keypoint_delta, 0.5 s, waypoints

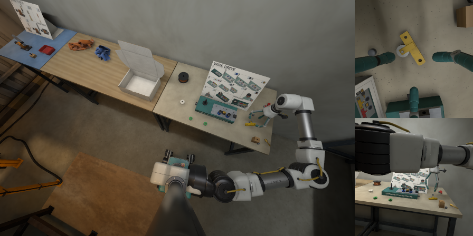R 583 857 306, 1 100 0, -88 0 -48, 66, tips 0 -40 199, 34 20 199, -34 20 199. Base. Camera 955, -1 93 36, 100 1 0

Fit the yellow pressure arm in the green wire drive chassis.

R512538495509501489487500515t500500500i500500500m500500500 B500500500
